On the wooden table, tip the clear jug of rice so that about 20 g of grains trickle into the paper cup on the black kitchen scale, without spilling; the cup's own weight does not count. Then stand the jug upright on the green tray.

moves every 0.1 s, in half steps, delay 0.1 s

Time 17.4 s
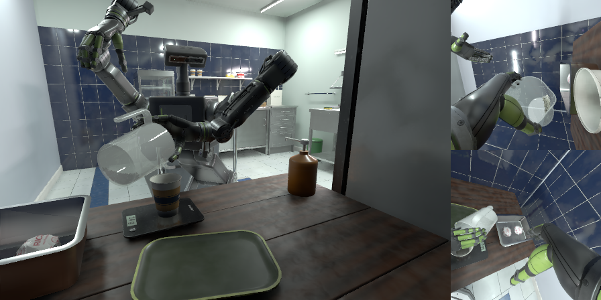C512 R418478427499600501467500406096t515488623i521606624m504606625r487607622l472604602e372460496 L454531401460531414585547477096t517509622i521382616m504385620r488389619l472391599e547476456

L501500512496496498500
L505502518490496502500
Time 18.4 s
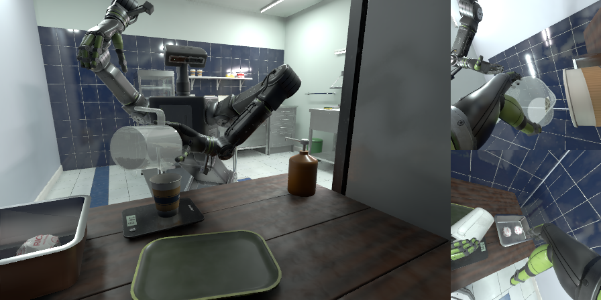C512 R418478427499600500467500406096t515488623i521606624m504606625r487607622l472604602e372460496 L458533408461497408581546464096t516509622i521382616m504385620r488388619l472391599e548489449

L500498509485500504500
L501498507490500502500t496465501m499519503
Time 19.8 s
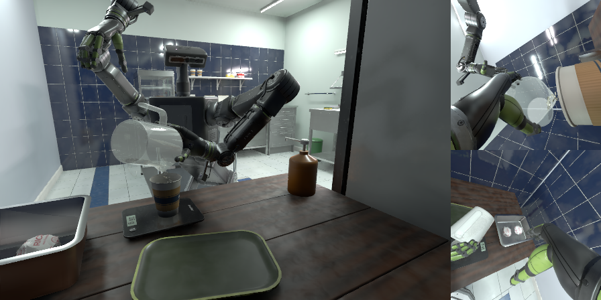C512 R418478427499600501467500406096t515488623i521606624m504606625r487607622l472604602e372460496 L458534409461489409580545460096t515509622i521382616m504385620r488388619l472391599e547491447

hold
hold
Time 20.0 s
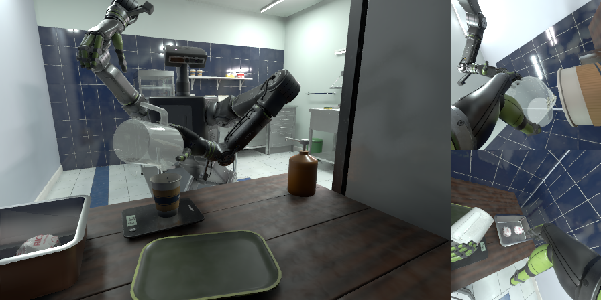C512 R418478427499600500467500406096t515488623i521606624m504606625r487607622l472604602e372460496 L458533410461489409580545460096t515509622i521382616m504385620r488388619l472391599e547491447

Lt497466501r501504501
hold
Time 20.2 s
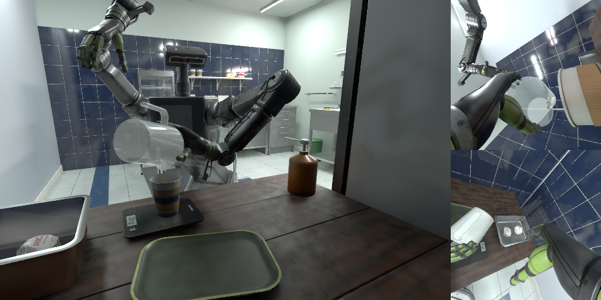C512 R418478427499600500467500406096t515488623i521606624m504606625r487607622l472604602e372460496 L458533410461489409580545460096t515509622i521382616m504385620r488388619l472391599e547491447

L499498502
Li500523507r501506502
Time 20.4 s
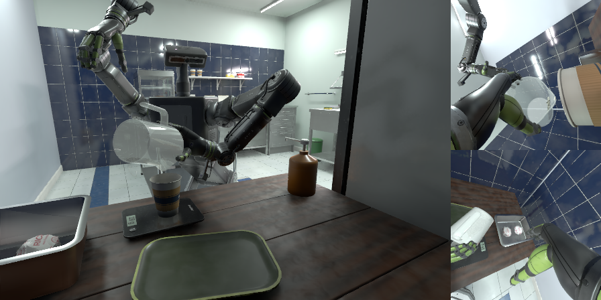C512 R418478427499600501467500406096t515488623i521606624m504606625r487607622l472604602e372460496 L458533409461489409580545460096t515509622i521382616m504385620r488388619l472391599e547491447

hold
hold
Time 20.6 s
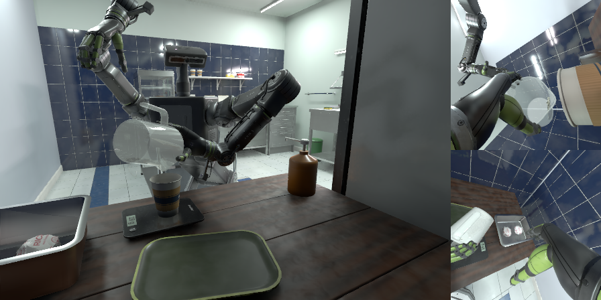C512 R418478427499600501467500406096t515488623i521606624m504606625r487607622l472604602e372460496 L458533409461489409580545460096t515509622i521382616m504385620r488389619l472391599e547492447

hold
hold
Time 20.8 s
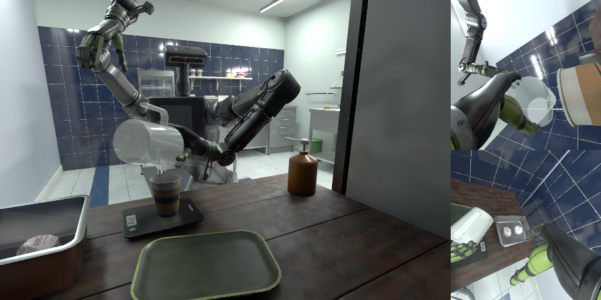C512 R418478427499600501467500406096t515488623i521606624m504606625r487607622l472604602e372460496 L458533409461489409580545460096t515509622i521382616m504385620r488389619l472391599e547492447

L500496504
L501496512497500501500
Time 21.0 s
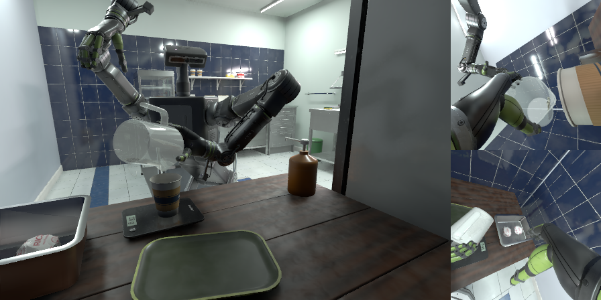C512 R418478427499600501467500406096t515488623i521606624m504606625r487607622l472604602e372460496 L458533410461489409580545460096t515509622i521382616m504385620r488389619l472391599e547492447

L503498517
L498498499
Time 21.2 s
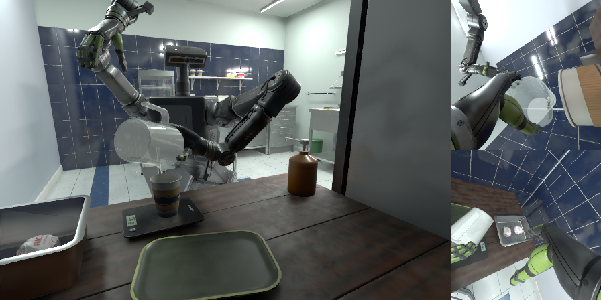C512 R418478427499600501467500406096t515488623i521606624m504606625r487607622l472604602e372460496 L458533411461489409580545460096t515509622i521382616m504385620r488389619l472391599e548492447

L492496479
L495498496
